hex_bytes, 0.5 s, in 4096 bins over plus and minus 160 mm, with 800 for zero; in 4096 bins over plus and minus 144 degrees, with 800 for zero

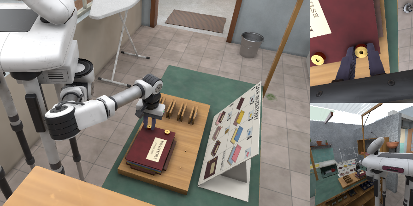R 23 831 821, 0 100 0, -95 0 30, 21. Camera 916, 4 65 76, 100 -6 0

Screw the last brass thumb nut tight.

7FE8047FB8018007C1B74
